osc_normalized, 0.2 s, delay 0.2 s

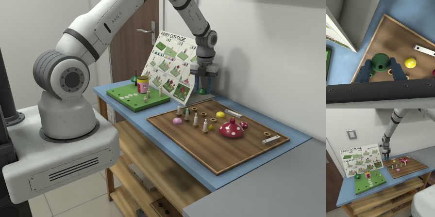R 662 86 893, 1 0 -100, 51 -86 0, 42. Base. Camera -125 -709 1342, 53 73 -44, 81 -58 1

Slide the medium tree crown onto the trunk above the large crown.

[-0.155, 0.240, 0.048, -0.002, 0.002, 0.020, 0.42, 0.000, 0.000, 0.000]
